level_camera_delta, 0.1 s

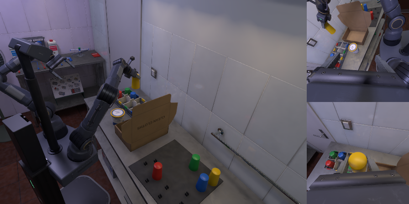R -93 671 1304, 44 67 60, 80 0 -60, 53. L -557 612 1198, 74 66 -16, -51 40 -76, 110. Base. Camera 1982, 3 57 82, 100 -6 0

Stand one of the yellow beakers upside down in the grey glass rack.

R475534539500491500497 L500500500500500500500 B500500500
